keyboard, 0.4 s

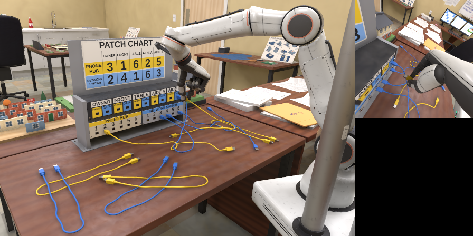R 51 332 1140, -12 98 15, 77 0 64, 1, tips 24 50 177, 23 79 178, 9 65 88, -15 62 79, -32 60 72. Base. Camera 508, 1 36 93, 100 -2 0

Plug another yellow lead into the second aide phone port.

> a16 f10 w19 i1 e2 j1 x1 thumb -2 -4 2 index -1 4 2 middle 0 0 1
